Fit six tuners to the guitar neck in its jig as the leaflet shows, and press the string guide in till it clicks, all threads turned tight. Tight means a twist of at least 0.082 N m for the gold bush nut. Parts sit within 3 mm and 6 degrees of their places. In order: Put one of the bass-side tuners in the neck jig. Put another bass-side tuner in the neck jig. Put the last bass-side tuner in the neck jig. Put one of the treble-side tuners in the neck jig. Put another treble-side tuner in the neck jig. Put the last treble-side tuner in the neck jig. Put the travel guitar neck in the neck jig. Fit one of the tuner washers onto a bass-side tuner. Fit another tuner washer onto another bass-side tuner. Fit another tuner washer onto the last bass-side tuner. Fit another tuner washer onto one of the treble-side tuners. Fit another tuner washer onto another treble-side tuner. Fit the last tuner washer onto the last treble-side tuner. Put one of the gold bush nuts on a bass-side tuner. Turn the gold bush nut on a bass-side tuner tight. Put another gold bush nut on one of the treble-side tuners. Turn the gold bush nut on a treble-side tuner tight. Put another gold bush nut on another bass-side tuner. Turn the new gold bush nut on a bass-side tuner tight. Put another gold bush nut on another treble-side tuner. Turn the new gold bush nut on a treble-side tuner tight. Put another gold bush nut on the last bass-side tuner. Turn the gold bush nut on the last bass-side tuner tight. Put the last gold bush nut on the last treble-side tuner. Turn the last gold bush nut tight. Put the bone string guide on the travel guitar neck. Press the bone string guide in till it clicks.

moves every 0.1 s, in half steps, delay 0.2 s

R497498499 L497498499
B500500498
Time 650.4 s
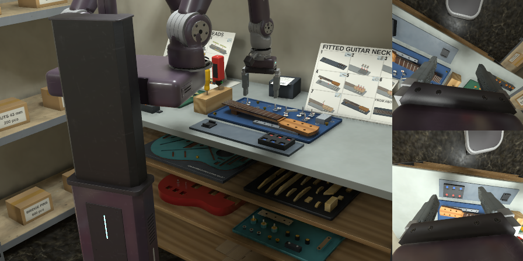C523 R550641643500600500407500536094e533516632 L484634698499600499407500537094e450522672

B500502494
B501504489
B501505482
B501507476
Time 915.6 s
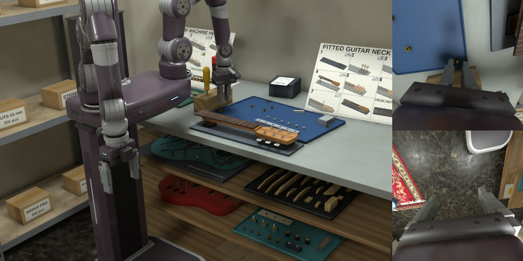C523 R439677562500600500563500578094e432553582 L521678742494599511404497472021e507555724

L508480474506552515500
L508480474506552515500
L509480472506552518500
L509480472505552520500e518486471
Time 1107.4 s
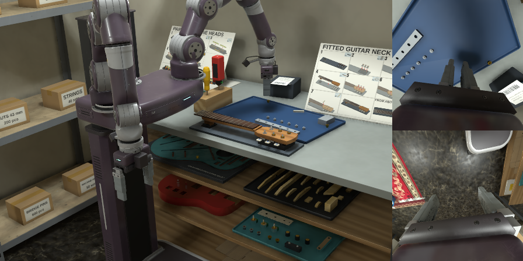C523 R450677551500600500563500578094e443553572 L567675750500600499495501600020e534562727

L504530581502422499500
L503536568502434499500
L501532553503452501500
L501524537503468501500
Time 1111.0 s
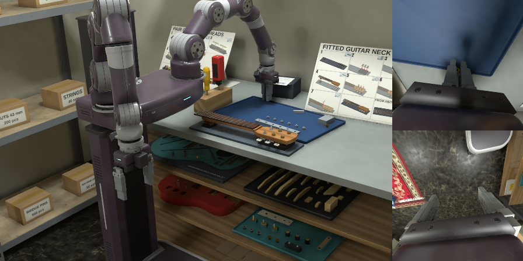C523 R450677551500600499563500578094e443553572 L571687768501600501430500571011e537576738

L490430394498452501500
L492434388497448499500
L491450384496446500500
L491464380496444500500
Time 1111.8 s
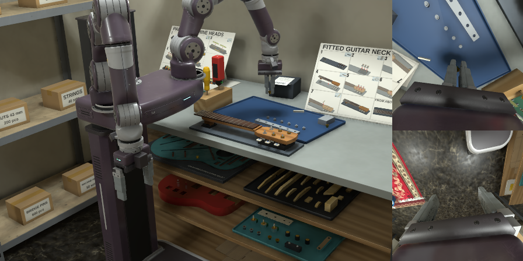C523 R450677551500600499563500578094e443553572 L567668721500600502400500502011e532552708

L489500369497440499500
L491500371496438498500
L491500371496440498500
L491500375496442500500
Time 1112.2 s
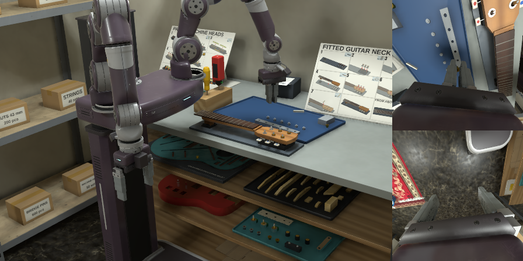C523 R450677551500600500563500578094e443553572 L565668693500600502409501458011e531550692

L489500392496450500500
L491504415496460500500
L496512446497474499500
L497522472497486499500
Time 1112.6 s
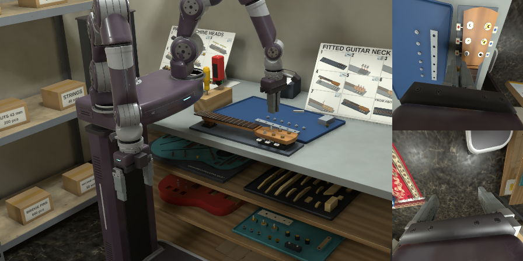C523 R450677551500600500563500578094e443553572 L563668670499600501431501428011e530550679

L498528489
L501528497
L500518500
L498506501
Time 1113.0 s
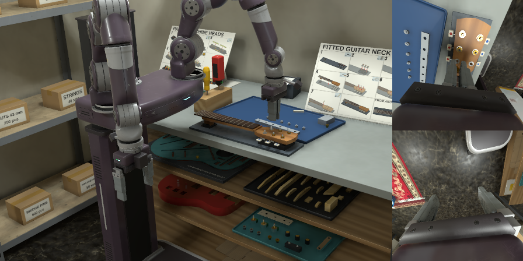C523 R450677551500600500563500578094e443553572 L563674666499600501435500424011e533554676

hold
hold
hold
hold
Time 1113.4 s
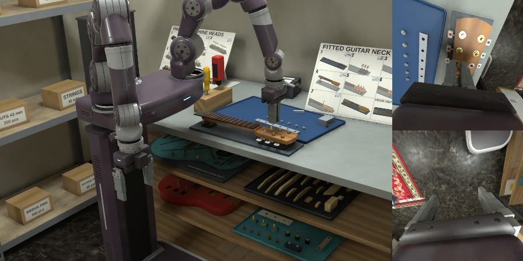C523 R450677551500600500563500578094e443553572 L563675666500600500435500424011e534555676

L499500503
L500500504
hold
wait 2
L497506499
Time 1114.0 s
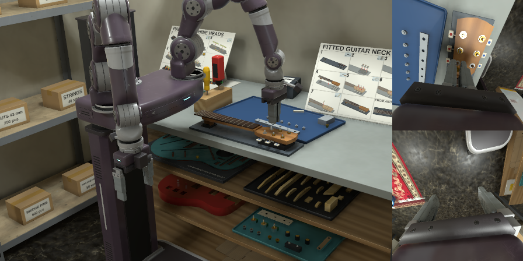C523 R450677551500600500563500578094e443553572 L563675667500600500435500424011e534555676

L499514498
L499514498
L500510500500498500500
L498510501
L498514501500500500500
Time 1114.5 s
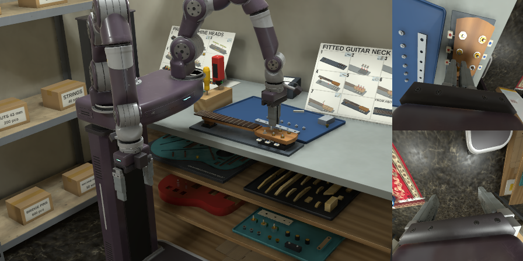C523 R450677551500600500563500578094e443553572 L563678666499600501435500424011e536557676

L499516503
L501510502
L500506500
L498504501
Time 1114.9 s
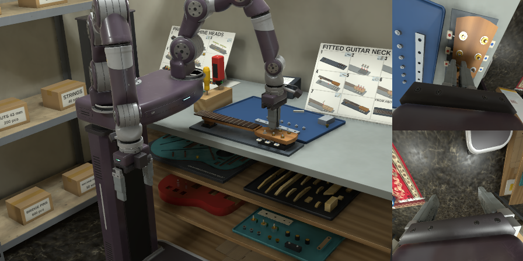C523 R450677551500600500563500578094e443553572 L563681666499600501436500423011e537559675

L498502501
hold
hold
hold
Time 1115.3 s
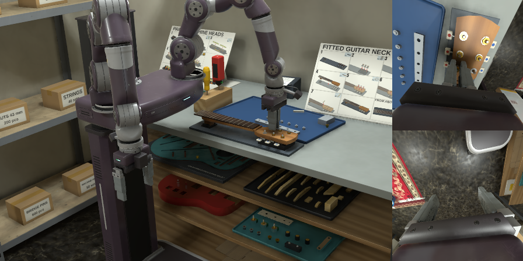C523 R450677551500600500563500578094e443553572 L563682666499600501436500423011e538560675

L498498501500500500510
L498498501500500500507
hold
hold
L494500506
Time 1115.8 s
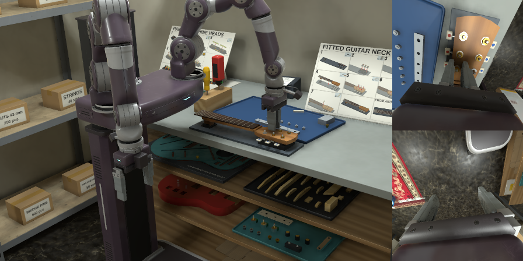C523 R450677551500600500563500578094e443553572 L563682666499600501436500423018e538560675

L488500512499500498500
L487500513
L491500508
hold
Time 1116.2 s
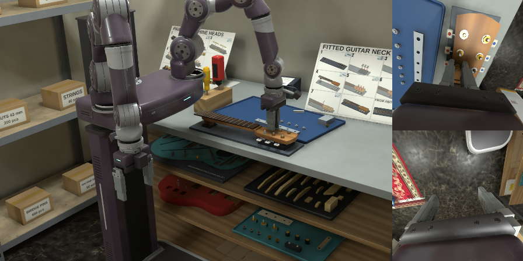C523 R450677551500600500563500578094e443553572 L562682668500600500436500423018e537559676

hold
L500498500500500500489
L498498501
hold
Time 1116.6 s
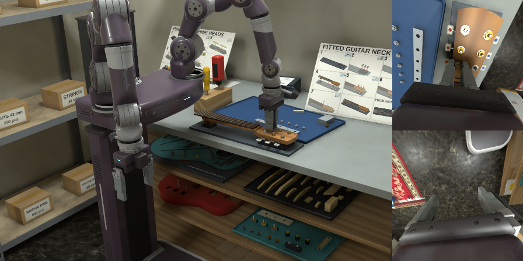C523 R450677551500600500563500578094e443553572 L561682668500600501436500423018e537559676

hold
L498498501500508500500
L498500501500548500500
L498500501500592500500
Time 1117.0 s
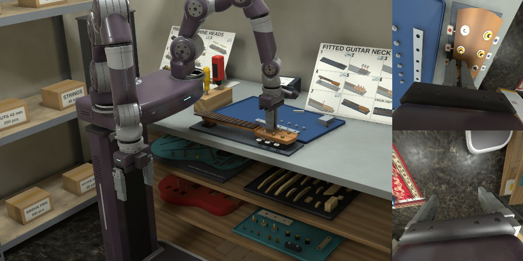C523 R450677551500600500563500578094e443553572 L561682668500600501434500425011e537559676

L498500501500612500500
L498500501500616500500
L498500501500616500500
L498500501501616502500
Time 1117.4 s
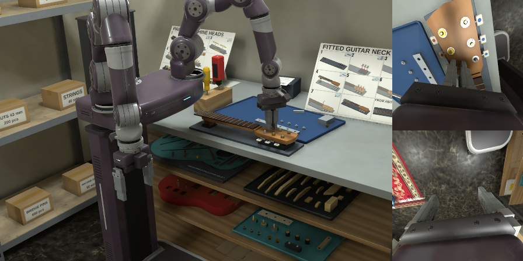C523 R450677551500600500563500578094e443553572 L561682668500600500400500492011e537559676

L499500503501616502500
L499500503500616500500
L498500501500616500500
L498500501502618499500
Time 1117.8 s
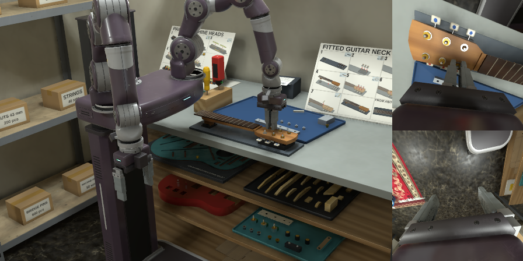C523 R450677551500600500563500578094e443553572 L561682668500600500430500571011e537559676

L498500501502616499500
L498500501500616500500
L498500501500616500500
L498500501500616500500
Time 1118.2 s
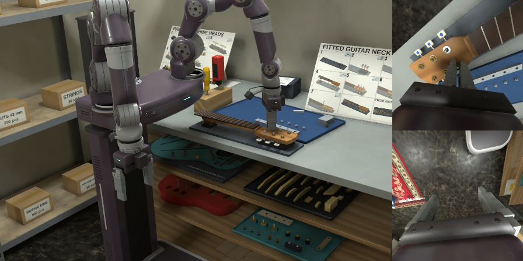C523 R450677551500600500563500578094e443553572 L561682668500600500510500600011e537559676

L498500501502616499500
L498500501502618499500
L498500501502618499500
L500500500500616500500
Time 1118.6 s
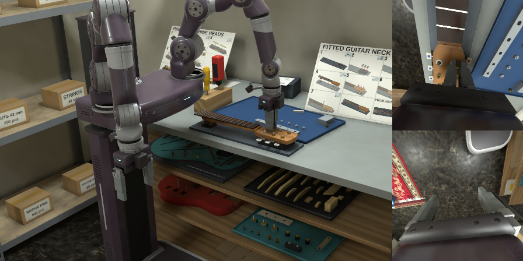C523 R450677551500600500563500578094e443553572 L561682668500600500583500556011e537559676

L500500500500616500500
L498498501502616499500
L498498501502616499500
L498500501500616500500
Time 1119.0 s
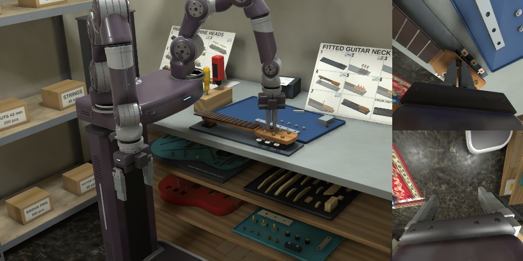C523 R450677551500600500563500578094e443553572 L561682668500600500596500472011e538559676

L498498501500616500500
L498498501500616500500
L498498501500616500500
L498498501500608500500
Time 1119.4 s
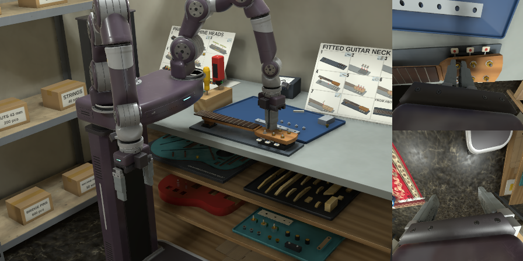C523 R450677551500600500563500578094e443553572 L561682668500600500541500409011e538559676

L498498501500568500500
hold
L498498501499504498500
hold
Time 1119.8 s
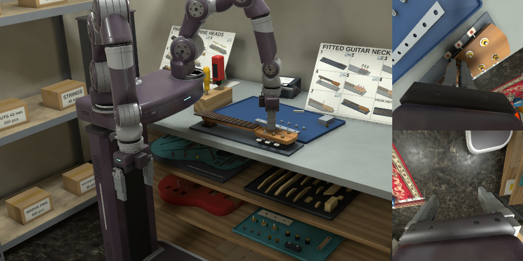C523 R450677551500600500563500578094e443553572 L561682668499600500490500401011e538559676

L498498501500500500500
hold
L498498501500500500510
L498498501500500500507
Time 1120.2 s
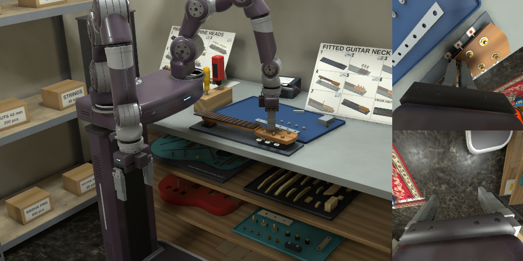C523 R450677551500600500563500578094e443553572 L561682668500600500489500401011e538559676

hold
hold
L501500502500492500500
L501498502500452500500
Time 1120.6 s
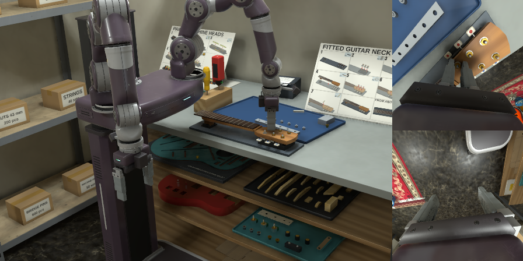C523 R450677551500600500563500578094e443553572 L561682668500600500489500401018e538559676

L498498501499408498500
L498498501499386498500
L498498501498384501500
L498498501498384501500
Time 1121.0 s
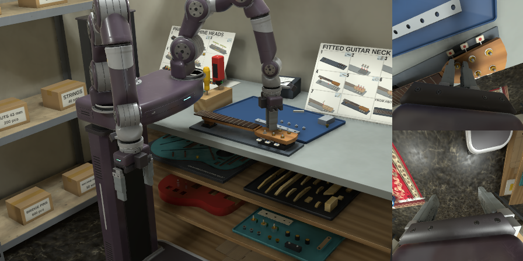C523 R450677551500600500563500578094e443553572 L561682668500600500545500411018e538559676

L498500501500384500500
L498500501500384500500
L498498501500384500500
L498498501500384500500
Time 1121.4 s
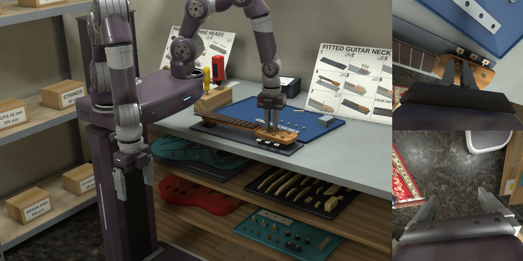C523 R450677551500600500563500578094e443553572 L561682668500600500597500477018e538559676

L498498501498384501500
L499498503497384499500
L499500503500384500500
L498500501500384500500
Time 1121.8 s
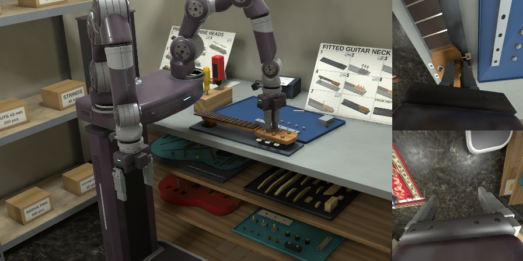C523 R450677551500600500563500578094e443553572 L561682668500600500580500560018e537559676

L498498501498384501500
L498498501497384499500
L498498501499384498500
L498498501500384500500
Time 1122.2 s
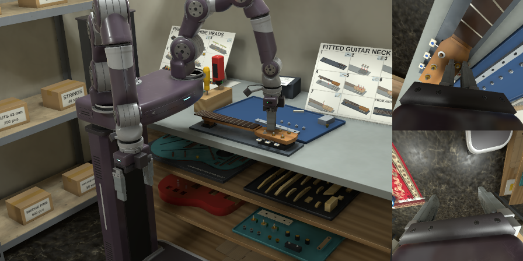C523 R450677551500600500563500578094e443553572 L561682668500600500506500600018e537559676

L498498501498384501500
L498500501497384499500
L498500501500384500500
L498498501500384500500
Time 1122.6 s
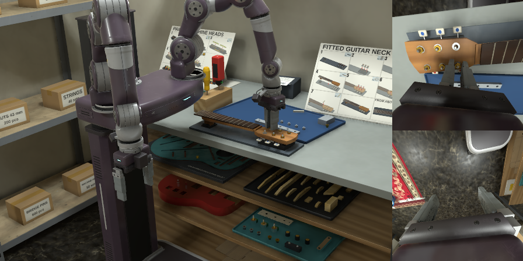C523 R450677551500600500563500578094e443553572 L561682668500600500427500569018e537559676

L500498500499384498500
L498498501499384498500
L499498503498392501500
L499498503498432501500
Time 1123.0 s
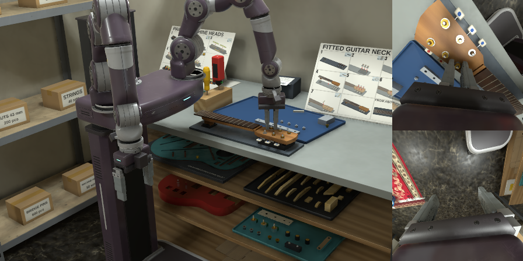C523 R450677551500600500563500578094e443553572 L561682668500600500401500488018e537559676

hold
hold
hold
L500498500500500500489
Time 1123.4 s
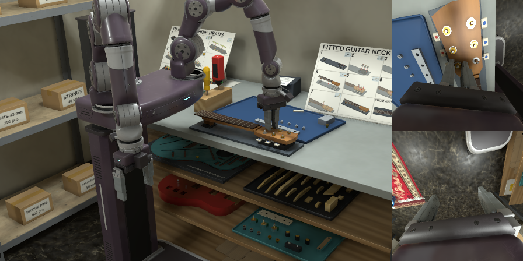C523 R450677551500600500563500578094e443553572 L561682668499600500409499459018e537559676

hold
hold
hold
L498500501501526497500
L498500501501572497500
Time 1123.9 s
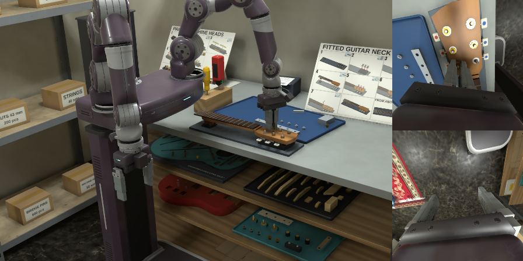C523 R450677551500600500563500578094e443553572 L561682668499600500409499459011e537559676

L498500501500606500500
L498500501501616502500
L498500501500616500500
L498500501500616500500
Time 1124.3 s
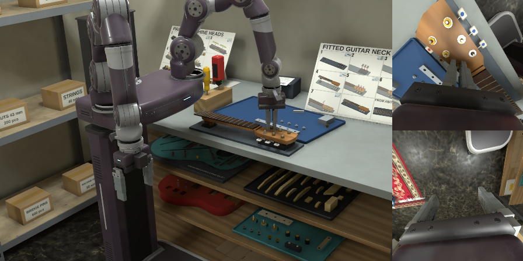C523 R450677551500600500563500578094e443553572 L561682668500600500403500526011e537559676

L498500501500614500500
L498500501502616499500
L498500501502616499500
L498500501501616502500
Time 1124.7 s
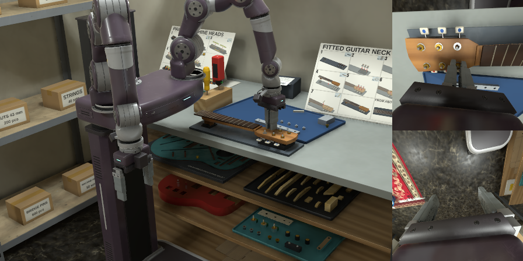C523 R450677551500600500563500578094e443553572 L561682668500600500457500591011e537559676

L498500501501616502500
L498500501500616500500
L498500501502618499500
L498500501502616499500
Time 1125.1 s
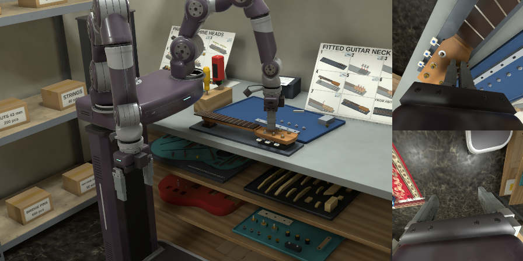C523 R450677551500600500563500578094e443553572 L561682668500600500542500591011e538559676

L498500501500616500500
L499500503500616500500
L499500503500616500500
L498500501502616499500
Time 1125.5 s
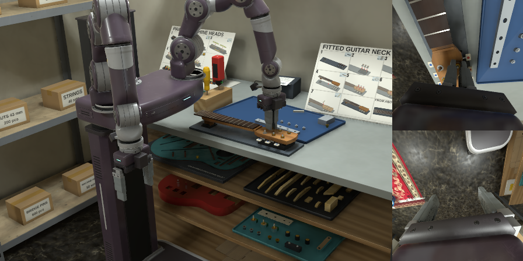C523 R450677551500600500563500578094e443553572 L561682668500600500597500526011e538559676

L498500501502616499500
L498500501500616500500
L498500501500616500500
L498500501500614500500
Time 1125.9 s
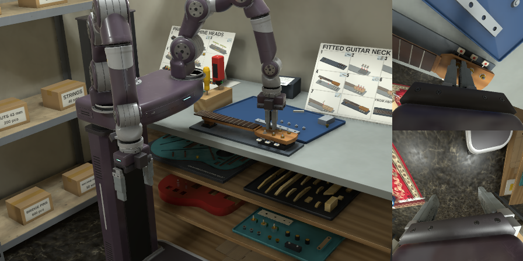C523 R450677551500600500563500578094e443553572 L561682668500600500582500442011e538559676

L498500501500614500500
L498500501500616500500
L498500501499590498500
L498500501499544498500
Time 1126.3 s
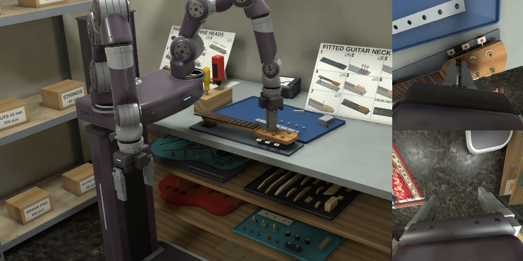C523 R450677551500600500563500578094e443553572 L561682668499600500509500400011e538559676

L498500501500512500500
hold
hold
L498500501500498500510
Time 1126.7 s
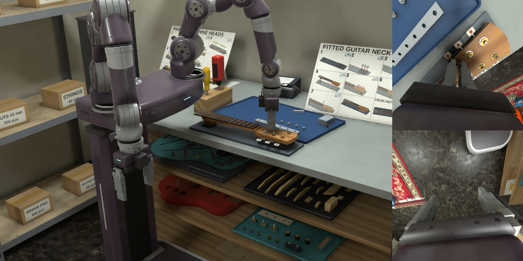C523 R450677551500600500563500578094e443553572 L561682668500600500489500401011e538559676

L498500501500498500507
hold
L501498502
L501496502499474498500
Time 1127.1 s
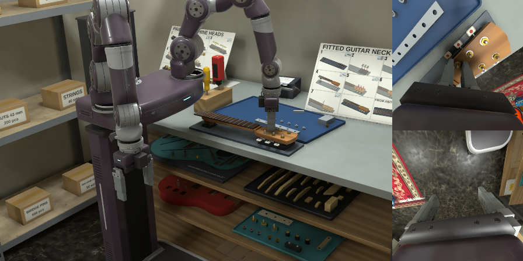C523 R450677551500600500563500578094e443553572 L561682668500600500490500401018e538559676

L500496500499428498500
L498498501500396500500
L498500501498386501500
L498500501498384501500
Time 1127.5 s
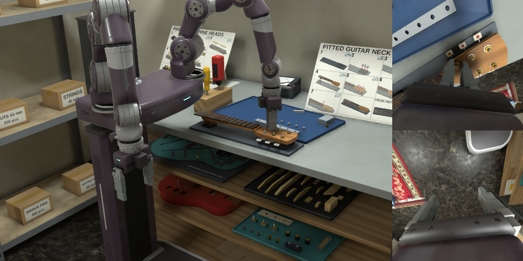C523 R450677551500600500563500578094e443553572 L561682668500600500535500406018e538559676

L499498503500384500500
L499498503500384500500
L498498501500384500500
L498498501500384500500
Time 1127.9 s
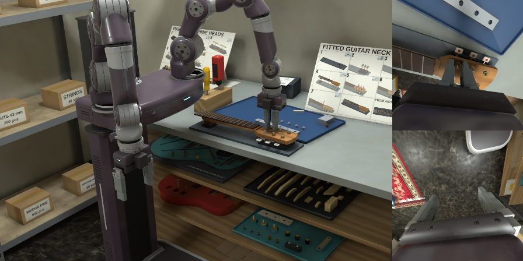C523 R450677551500600500563500578094e443553572 L561682668500600500594500467018e538559676

L498498501500384500500
L498500501497384499500
L498500501497384499500
L498498501500384500500
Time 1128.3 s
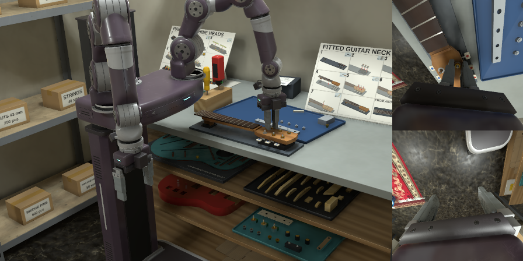C523 R450677551500600500563500578094e443553572 L561682668500600500586500551018e538559676

L498498501500384500500
L498500501498384501500
L498500501498384501500
L498498501500384500500
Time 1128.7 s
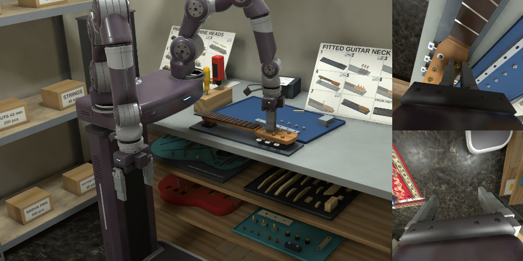C523 R450677551500600500563500578094e443553572 L561682668500600500516500599018e538559676

L498498501499384498500
L498498501497384499500
L499498503497386499500
L501498502500384500500
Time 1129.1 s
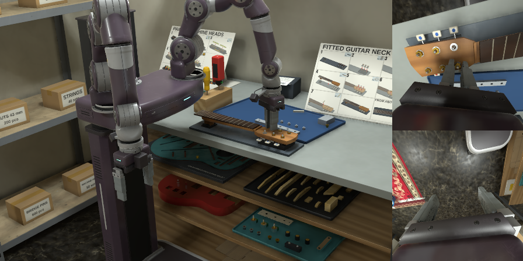C523 R450677551500600500563500578094e443553572 L561682668500600500435500576018e537559676

L500500500500384500500
L498500501500384500500
L498498501499386498500
L498498501499410498500
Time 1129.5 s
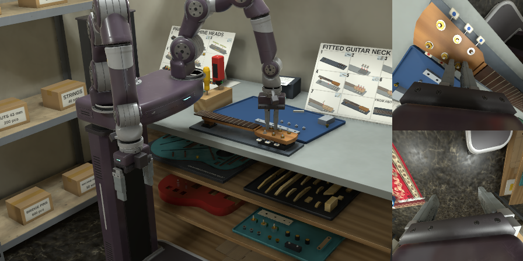C523 R450677551500600500563500578094e443553572 L561682668500600501400500499018e538560676

L498498501500456500500
hold
hold
hold
